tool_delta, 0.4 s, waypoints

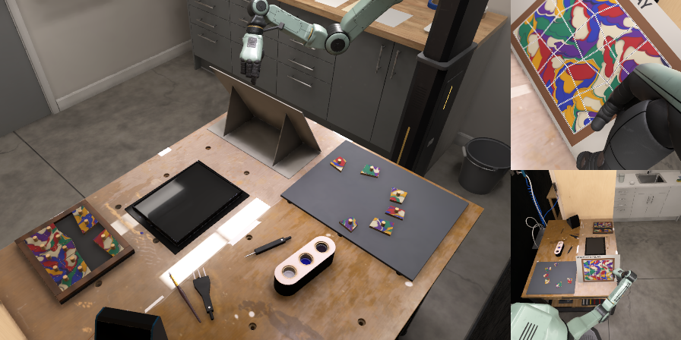R 0 878 1443, 0 100 0, -23 0 -97, 17, tips 19 31 149, 20 82 150, 8 53 90, -13 49 80. Base. Camera 1027, 0 69 72, 100 0 0

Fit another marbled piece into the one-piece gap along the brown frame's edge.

R606587492500500483501t500500500i500500500m500500500r500500500 B500500500
